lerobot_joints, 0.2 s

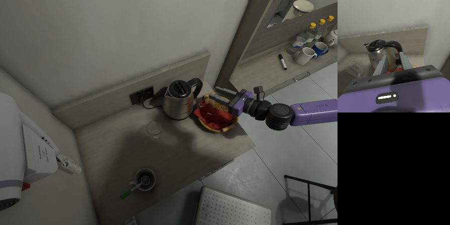R joints 25 67 -125 123 -23 -43 -92, 650 420 186, 39 85 -36, 91 -42 -1, 40. Torso joints 497. Camera 170 497 806, 46 13 -88, 30 -95 2
{"j1.pos": 25.0, "j2.pos": 66.5, "j3.pos": -125.2, "j4.pos": 123.0, "j5.pos": -23.1, "j6.pos": -43.5, "j7.pos": -92.1, "grip.pos": 36, "t1.pos": 497.2}

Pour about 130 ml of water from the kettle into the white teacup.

{"j1.pos": 19.0, "j2.pos": 62.7, "j3.pos": -122.1, "j4.pos": 120.5, "j5.pos": -18.3, "j6.pos": -55.7, "j7.pos": -93.3, "grip.pos": 36, "t1.pos": 497.2}
